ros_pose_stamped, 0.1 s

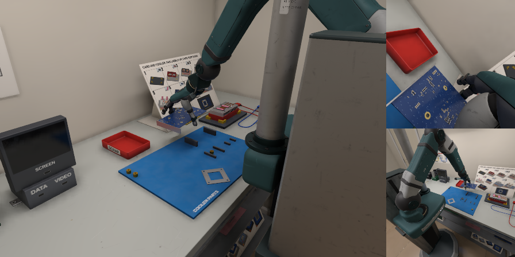R 170 574 108, 17 1 -99, -2 100 1, 96, tips 16 -10 123, 24 129 111, 5 101 128. Base. Camera -501 34 478, 73 53 -43, 59 -80 2
pose: {position: {x: 0.1703, y: 0.5737, z: 0.1080}, orientation: {x: -0.009, y: 0.996, z: 0.005, w: 0.085}}
gripper: {position: 0.0960}
thumb: {thumb_x: 0.0160, thumb_y: -0.0099, thumb_z: 0.1229}
index: {index_x: 0.0237, index_y: 0.1288, index_z: 0.1112}
middle: {middle_x: 0.0045, middle_y: 0.1015, middle_z: 0.1281}
base: {forward: 0.0000, left: 0.0000, turn_left: 0.000}

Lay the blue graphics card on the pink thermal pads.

pose: {position: {x: 0.1701, y: 0.5737, z: 0.1082}, orientation: {x: -0.009, y: 0.996, z: 0.005, w: 0.085}}
gripper: {position: 0.0947}
thumb: {thumb_x: 0.0154, thumb_y: -0.0044, thumb_z: 0.1246}
index: {index_x: 0.0236, index_y: 0.1282, index_z: 0.1120}
middle: {middle_x: 0.0046, middle_y: 0.0957, middle_z: 0.1288}
base: {forward: 0.0062, left: 0.0000, turn_left: 0.000}
